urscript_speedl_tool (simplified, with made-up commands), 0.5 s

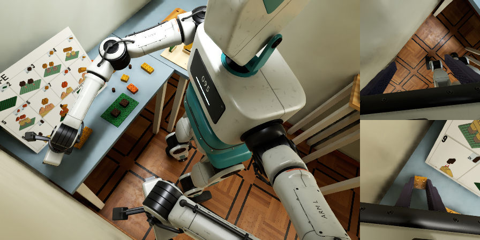R -357 885 285, -44 90 5, 11 0 99, 30. L 38 692 62, 0 100 0, -33 0 94, 128. Base. Camera 927, 14 87 47, 99 -16 0

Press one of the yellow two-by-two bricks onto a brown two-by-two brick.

right: speedl(in_tool([-0.091, 0.165, -0.097, -0.14, -0.01, 0.27]), a=5)
right: rq_move(214)
left: speedl(in_tool([0.000, 0.000, 0.000, 0.00, 0.00, 0.00]), a=5)
left: rq_move(0)
set_base([0.000, 0.000, 0.000])
